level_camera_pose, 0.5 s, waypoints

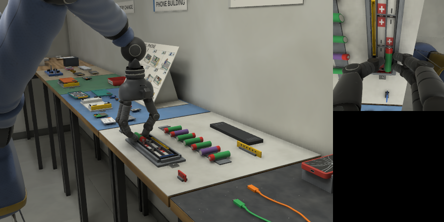R -100 361 1110, 1 100 -1, -90 0 -44, 19, tips 0 -21 177, 15 20 178, -15 20 178. Base. Camera 402, -1 25 97, 100 3 0
R475590527501600499410500456019t500500500i500500500m500500500 B500500500

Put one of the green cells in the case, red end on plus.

R476587528501600499410500456022t500498500i500501500m500501500
